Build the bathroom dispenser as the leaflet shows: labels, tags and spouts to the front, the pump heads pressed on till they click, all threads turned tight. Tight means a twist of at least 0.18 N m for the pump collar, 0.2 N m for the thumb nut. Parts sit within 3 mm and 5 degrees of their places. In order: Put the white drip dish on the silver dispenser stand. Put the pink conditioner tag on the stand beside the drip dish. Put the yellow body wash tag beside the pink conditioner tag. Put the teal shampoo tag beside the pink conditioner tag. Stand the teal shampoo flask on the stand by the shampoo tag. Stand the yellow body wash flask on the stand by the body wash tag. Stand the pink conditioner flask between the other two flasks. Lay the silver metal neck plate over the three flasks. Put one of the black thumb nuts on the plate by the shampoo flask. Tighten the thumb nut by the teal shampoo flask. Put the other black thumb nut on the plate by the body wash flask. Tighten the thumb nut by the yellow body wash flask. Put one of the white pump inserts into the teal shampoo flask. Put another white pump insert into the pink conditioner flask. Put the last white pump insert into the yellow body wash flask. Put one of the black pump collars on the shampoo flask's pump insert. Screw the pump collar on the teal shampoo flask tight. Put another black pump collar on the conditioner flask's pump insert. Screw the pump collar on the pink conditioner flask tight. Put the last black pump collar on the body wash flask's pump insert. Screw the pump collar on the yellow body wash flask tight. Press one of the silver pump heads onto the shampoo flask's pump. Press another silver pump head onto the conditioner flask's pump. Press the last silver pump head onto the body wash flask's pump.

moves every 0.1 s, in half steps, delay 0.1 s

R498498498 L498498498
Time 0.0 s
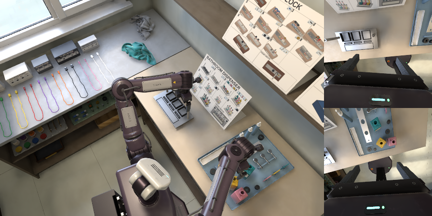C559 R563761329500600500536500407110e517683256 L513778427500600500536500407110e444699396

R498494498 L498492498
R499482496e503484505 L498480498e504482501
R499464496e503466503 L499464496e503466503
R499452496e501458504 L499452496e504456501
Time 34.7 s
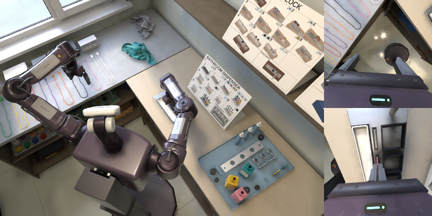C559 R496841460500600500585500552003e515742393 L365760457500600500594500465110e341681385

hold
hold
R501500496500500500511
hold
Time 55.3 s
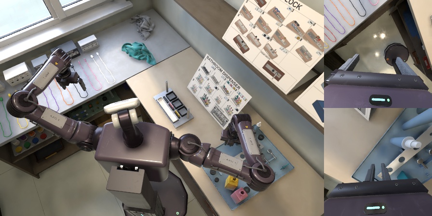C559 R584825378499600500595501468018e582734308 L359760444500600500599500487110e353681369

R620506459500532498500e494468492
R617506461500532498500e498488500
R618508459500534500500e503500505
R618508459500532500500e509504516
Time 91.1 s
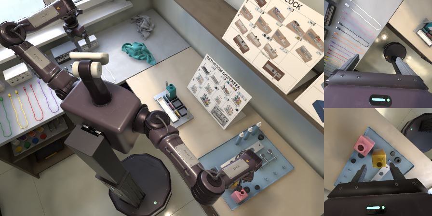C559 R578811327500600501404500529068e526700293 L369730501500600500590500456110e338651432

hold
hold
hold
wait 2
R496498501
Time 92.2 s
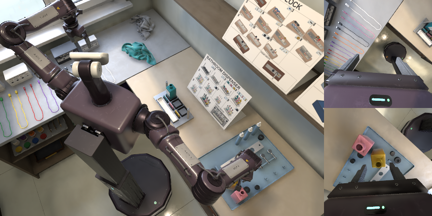C559 R577811328500600501404500530068e526700293 L369730501500600500590500456110e338651432

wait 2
R496512499
R494526499500502500500
R496538499e516516512
R498544500e516520512
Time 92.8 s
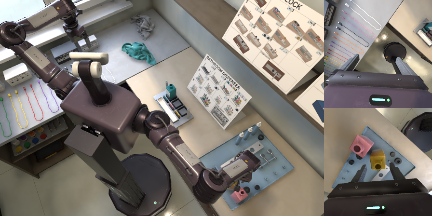C559 R577817328500600500405499530068e528702294 L369730501500600500590500456110e338651432

R498540500
R498532500
R498522500
R498514500
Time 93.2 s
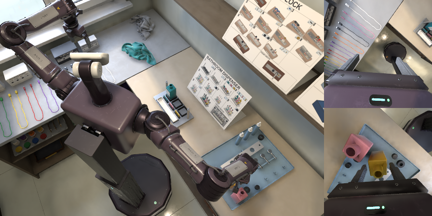C559 R577825328500600500405499530068e532704297 L369730501500600500590500456110e338651432

R497508497
R498504500
R498500500
hold
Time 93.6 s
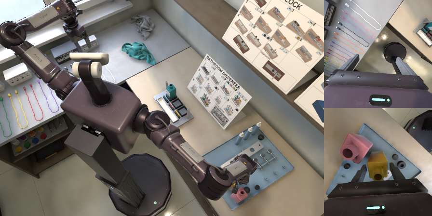C559 R577826328500600501405500530068e532704297 L369730501500600500590500456110e338651432

R498498500498500500460
R498498500498500500460
R498498500500500500460
hold
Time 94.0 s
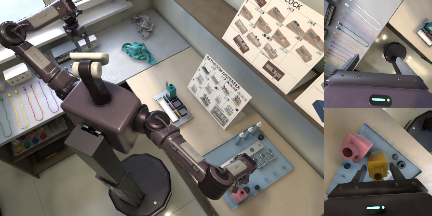C559 R577826328500600500405500530068e533704298 L369730501500600500590500456110e338651432

hold
R497498497500500500460
R497498497500500500490
R498498500500500500490
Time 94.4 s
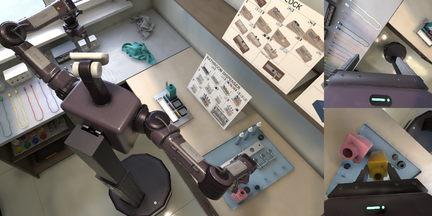C559 R577826328500600500405500530051e533704298 L369730501500600500590500456110e338651432

R498500500500500500490
hold
hold
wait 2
R498482500
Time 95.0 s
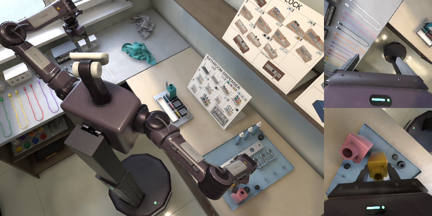C559 R577826328500600500405500530051e533704298 L369730501500600500590500456110e338651432

R495466505500504500500
R480454532500518498500
R465450564500534498500e486506489
R454452588500548500500e495518493
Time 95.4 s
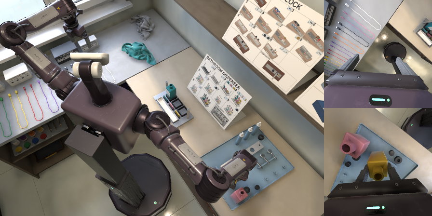C559 R573817335500600500410500544051e529703294 L369729501500600500590500456110e338651432

R447456601500554500500
R444460604500554500500
R444460602500556502500
R446460603502558502500
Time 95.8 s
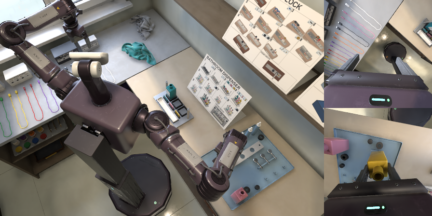C559 R561808358500600500436500577051e533706298 L369730501500600500590500456110e338651432

R444460602502558500500e547514554
R444460602500556500500
R444460602500556502500
R444460604500558502500
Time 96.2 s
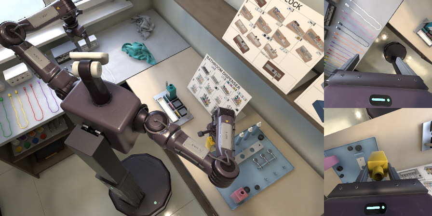C559 R550799382500600500474500597051e545707312 L369730501500600500590500456110e338651432

R444460602500558500500
R444460602500558500500
R444460602500556500500
R442464602500558500500e525470627
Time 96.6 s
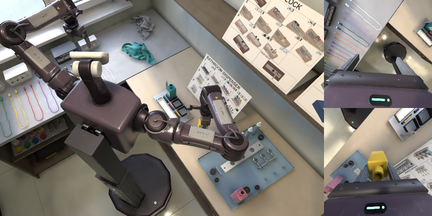C559 R538790406500600500518500598051e556704337 L369730501500600500590500456110e338651432

R442468604502558500500e509450631
R443474606502558500500e492438638
R443480606500560500500e478440634
R443492606500560500500e467460630
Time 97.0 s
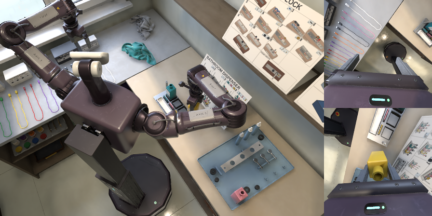C559 R526785430500600500559500581051e555692367 L369730501500600500590500456110e338651432

R444512602502556500500e461488618
R454548584502546500500e463522600
R468582560502534500500e468542579
R483598529502520500500e481560549
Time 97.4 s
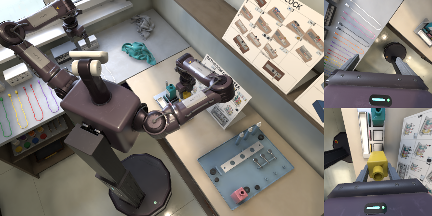C559 R516795450500600499584500555051e547695390 L369730502500600500590500456110e338651432

R497594505
R503574497
R503552495
R501532494
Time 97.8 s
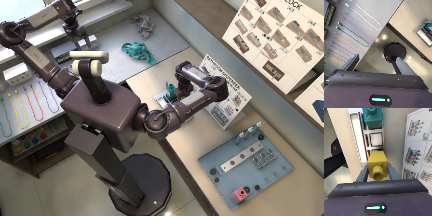C559 R515812451500600500585500552051e545705395 L369730501500600500590500456110e338651432

R499520496
R500510498
R502504498
R501502496
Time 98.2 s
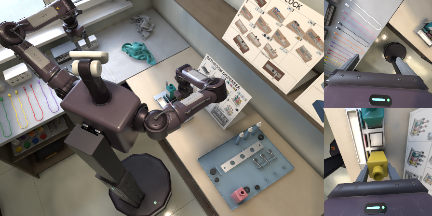C559 R515815451500600500585500552051e545707395 L369730501500600500590500456110e338651432

hold
hold
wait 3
R503498495
hold
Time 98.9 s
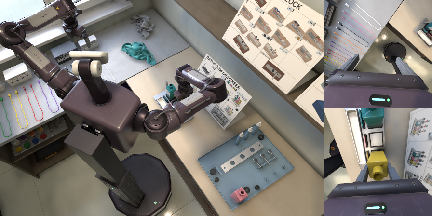C559 R515815451500600500585500552051e545707395 L369730501500600500590500456110e338651432

R503500497
hold
hold
hold
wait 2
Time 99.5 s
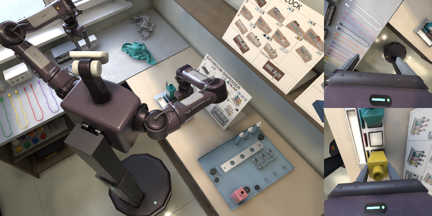C559 R515815451500600500585500552051e545707395 L369730501500600500590500456110e338651432

R501506496
R499514494
R499516496
R500512498
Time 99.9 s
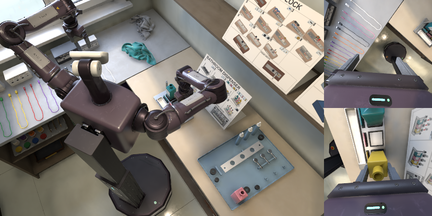C559 R515818450500600500585500552051e545708395 L369730501500600500590500456110e338651432

R501508496
R501504496
hold
R500500498
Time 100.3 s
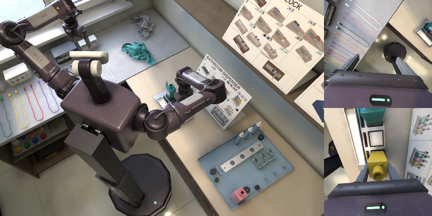C559 R515819450500600500585500552051e545709395 L369730501500600500590500456110e338651432

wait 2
R500508498
R500516498
R500516498
R500512498
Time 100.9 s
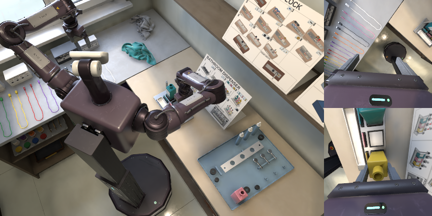C559 R515822450500600500585500552051e544711396 L369730501500600500590500456110e338651432

R500508498
R500504498
R500502498
hold
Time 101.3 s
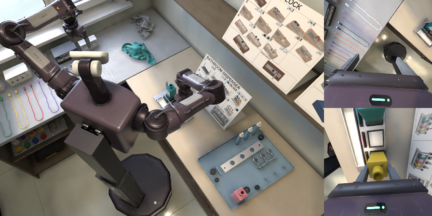C559 R515824450500600500585500552051e544712396 L369730501500600500590500456110e338651432

hold
hold
R500500498500500500511
hold
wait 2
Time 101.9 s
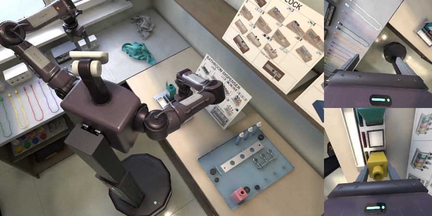C559 R515824450500600500585500552051e544712396 L369730501500600500590500456110e338651432

hold
hold
hold
hold
R501480496
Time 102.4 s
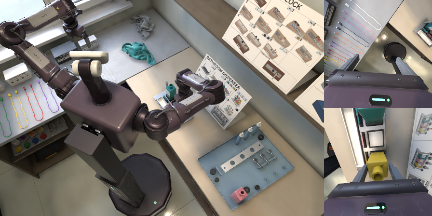C559 R515824450500600500585500552062e544712396 L369730501500600500590500456110e338651432

R504462493e508474490
R515448471e521462472
R529442443500502500506
R544456412
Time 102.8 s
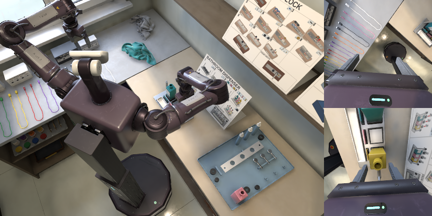C559 R518813444501600500586500552062e549705388 L369730502500600500590500456110e337651432

R556476389
R562484381
R560486380e527504363
R559486384
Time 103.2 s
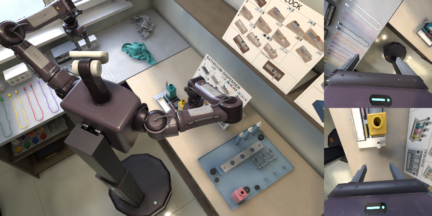C559 R531809419500600501586500552068e557703359 L369730501500600500590500456110e338651432

R559486384
R559488382500502500500
R559490382
R557492382
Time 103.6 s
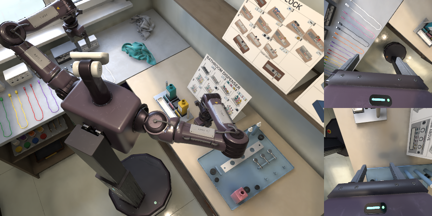C559 R544806393500600501586500551068e552707325 L369730501500600500590500456110e338651432

R559492382e438510384
R559494382498502500500
R559496382e435488416
R557496384e439484435
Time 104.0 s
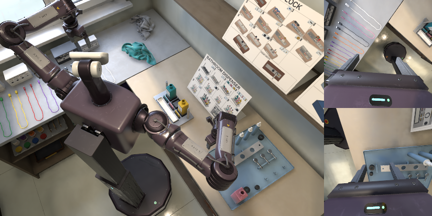C559 R557805366500600500586500550068e536708301 L369730501500600500590500456110e338651432

R559496382e442484446
R559500382e448490458
R559502384500502500500e460490468
R557500384e470490479
